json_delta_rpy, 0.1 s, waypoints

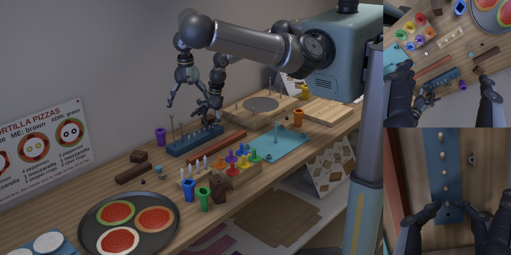R 624 94 59, 7 23 -97, 99 -9 5, 22, tips 0 -21 145, 23 102 130, 0 19 147, -23 103 129. L 475 350 311, 0 -1 -100, 64 77 0, 126, tips 0 76 145, 23 -74 147, 0 -74 147, -23 -74 147. Base. Camera -553 1312 949, 64 -60 -47, -71 -70 -8

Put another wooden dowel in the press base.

{"right": {"position": {"x": 0.0, "y": 0.0, "z": -6.0}, "rotation": {"roll": -0.5, "pitch": 0.0, "yaw": 0.0}, "thumb": {"thumb_x": 0.0, "thumb_y": 0.1, "thumb_z": 0.1}, "index": {"index_x": 0.0, "index_y": 0.2, "index_z": -0.2}, "middle": {"middle_x": 0.0, "middle_y": 0.1, "middle_z": -0.8}, "ring": {"ring_x": 0.0, "ring_y": -0.5, "ring_z": 0.2}}, "left": {"position": {"x": -0.4, "y": 0.2, "z": 0.0}}}
